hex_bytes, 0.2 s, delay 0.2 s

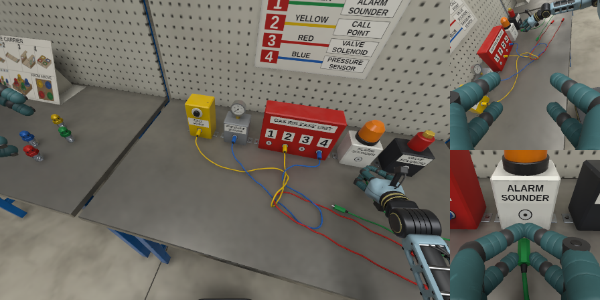R 475 522 364, 21 39 90, 97 0 -23, 0, tips 19 -5 129, 19 4 130, -19 11 130, -19 -14 130. L -307 177 209, 87 46 18, 0 36 -93, 51, tips 19 33 131, 19 -33 131, -19 -33 131, -19 33 131. Base. Head 0 48. Camera 1457, 0 74 67, 100 0 0

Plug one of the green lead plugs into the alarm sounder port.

7F9802803800800800FFF8008008008008008008008008008008008008008008008008008008B7800800800800800800800800800800800800800800800800800
